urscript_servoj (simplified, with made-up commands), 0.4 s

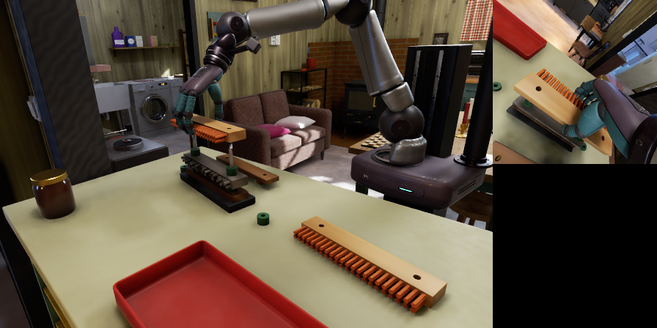R joints 61 26 48 81 -4 47 -26, 584 -187 1125, 0 0 -100, 99 10 0, 64, tips 16 7 125, 21 86 126, 4 85 125, -12 83 122, -27 83 109. Torso joints 655. Base. Camera 916 449 1294, -54 -77 -35, -81 59 -4
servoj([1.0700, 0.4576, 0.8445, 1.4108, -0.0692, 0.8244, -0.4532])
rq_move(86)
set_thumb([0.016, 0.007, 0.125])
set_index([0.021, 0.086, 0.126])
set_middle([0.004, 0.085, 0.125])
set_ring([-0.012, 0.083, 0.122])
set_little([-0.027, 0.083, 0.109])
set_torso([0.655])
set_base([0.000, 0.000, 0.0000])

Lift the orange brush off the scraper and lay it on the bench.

servoj([1.0674, 0.4553, 0.8440, 1.3926, -0.0676, 0.8441, -0.4516])
rq_move(124)
set_thumb([0.016, 0.035, 0.121])
set_index([0.021, 0.071, 0.125])
set_middle([0.004, 0.077, 0.124])
set_ring([-0.012, 0.079, 0.121])
set_base([0.000, 0.000, 0.0003])
